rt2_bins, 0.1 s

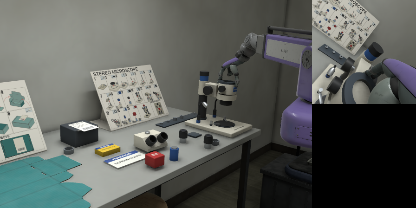R 527 -410 231, 0 0 -100, 96 -29 1, 80, tips 16 0 122, 25 96 121, 7 93 123, -8 29 64, -17 31 56. Base. Camera -48 1162 530, 51 -82 -24, -85 -53 3

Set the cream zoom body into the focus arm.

0 128 128 128 128 128 128 76 128 128 128 128 128 128 128 128 128 128 128 128 128 128 128 128 128 128
